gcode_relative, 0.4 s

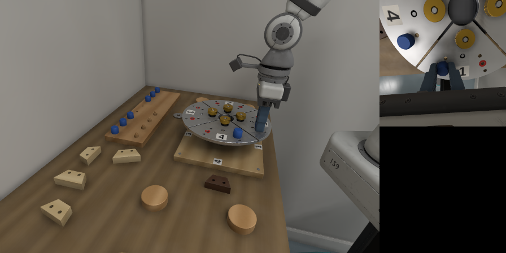R 334 -140 111, 0 0 -100, -32 -95 0, 20. Base. Camera 575 338 388, -10 -86 -51, -99 9 6

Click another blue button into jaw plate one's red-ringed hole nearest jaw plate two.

G91 G1 X-0.1 Y0.0 Z2.4 A-0.1 B0.1 C0.0 S32.3
